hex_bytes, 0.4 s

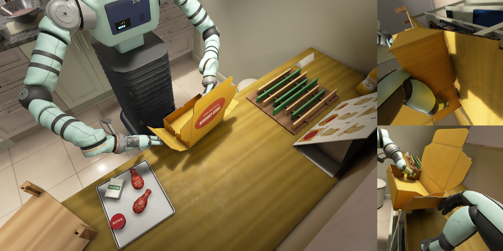R -158 625 364, 23 89 40, 97 -21 -8, 60, tips 12 3 104, 18 75 105, 4 76 105. L 98 671 543, 58 49 -65, 75 0 66, 0, tips 9 -32 103, 18 -42 105, 3 -41 104. Base. Camera 1445, -2 82 57, 100 3 0

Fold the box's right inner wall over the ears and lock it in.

919A637D08054ED4A83EA800800800800800800800800800800800800800800800FFF800800800800800800800800800800800800
